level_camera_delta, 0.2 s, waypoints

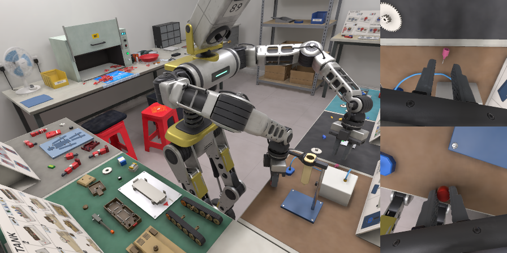R 268 648 655, 0 100 0, -20 0 -98, 19. L 543 607 735, -14 98 -10, 58 0 -82, 26. Base. Camera 669, -4 51 86, 100 8 0

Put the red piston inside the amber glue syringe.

R500479500500500500481 B500500500
